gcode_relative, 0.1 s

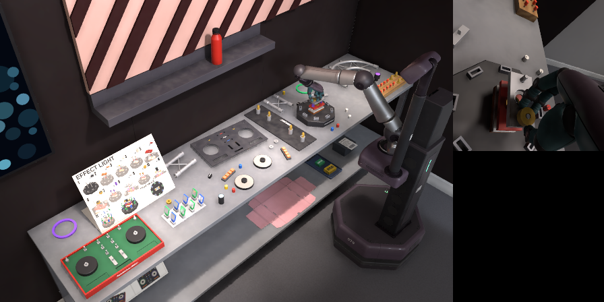R 544 93 138, 0 0 -100, -46 -89 0, 17, tips 3 33 122, 24 65 125, 4 65 124, -10 42 56, -22 42 51. Base. Camera -722 1803 1588, 57 -48 -67, -64 -77 -1

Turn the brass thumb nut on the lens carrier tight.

G91 G1 X0.1 Y0.1 Z9.7 A0.0 B0.1 C1.6 S38.1
M100 (thumb) 4.9 -6.1 1.0
M100 (index) -0.4 2.4 0.0
M100 (middle) 0.3 4.8 0.1
M100 (ring) 0.1 -1.0 3.1
M100 (little) -0.2 -0.5 1.5
